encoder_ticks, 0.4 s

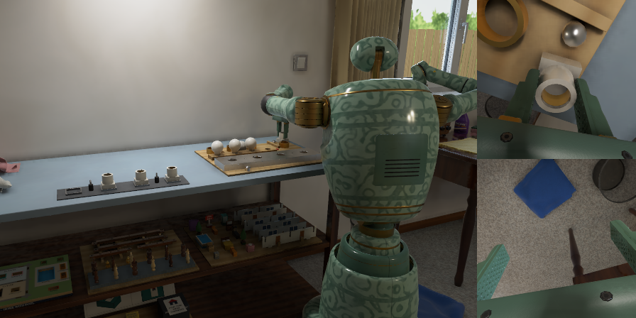R joints 125 73 -90 113 -126 133 -107, 455 -369 176, -1 0 -100, 99 17 -1, 110. L joints 102 19 -82 49 120 -113 5, 687 200 50, 0 -1 -100, 88 48 0, 37. Torso joints 188. Base. Camera -1317 689 522, 95 -13 -28, -13 -99 1
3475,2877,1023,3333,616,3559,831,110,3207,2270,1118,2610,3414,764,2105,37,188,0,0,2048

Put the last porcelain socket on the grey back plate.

3474,2877,1023,3332,616,3559,831,110,3250,2268,1125,2605,3464,702,2137,27,188,0,0,2048
